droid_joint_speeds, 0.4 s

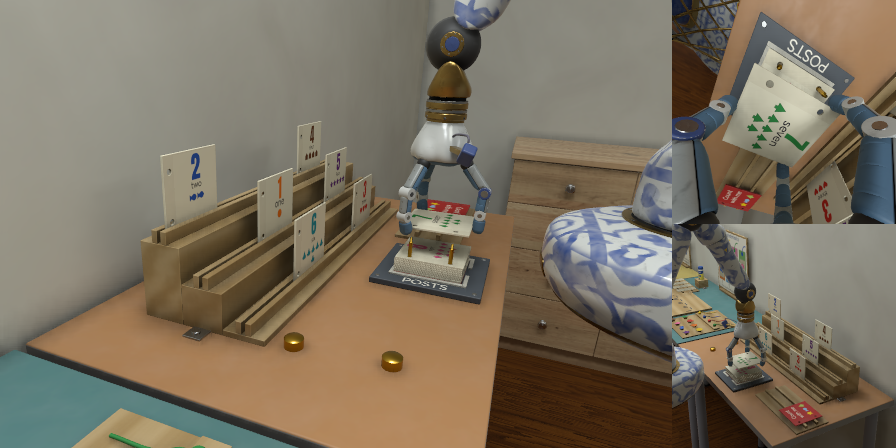R joints 13 19 12 133 -9 29 6, 386 -15 84, -1 0 -100, 100 0 -1, 112, tips 0 -65 147, 56 30 147, -56 30 146. Torso joints 498. Base. Camera 277 701 301, 34 -89 -31, -93 -37 5

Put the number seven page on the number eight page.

[-0.09, 0.03, -0.01, 0.01, -0.02, -0.04, 0.10, 0.32, 0.000, 0.000, 0.000, 0.000, 0.000, 0.000, 0.002, 0.004, 0.001, 0.000, 0.000, 0.000, 0.000]
